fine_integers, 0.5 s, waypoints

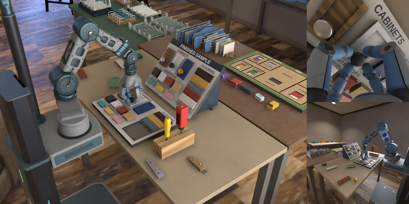R 460 123 53, 0 0 -100, -1 -100 0, 33, tips 0 -26 157, 27 0 158, 0 26 157, -26 0 157. Base. Camera -379 -1206 1137, 49 66 -58, 80 -60 -1
46016,12331,5277,31385,-206,41,3335,0,-2622,15741,2658,0,15779,0,2613,15716,-2614,0,15740,0,0,0

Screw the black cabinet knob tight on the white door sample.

46030,12308,5295,26598,16722,66,3419,0,-2602,15738,2658,0,15772,0,2670,15714,-2641,0,15737,-4,0,2
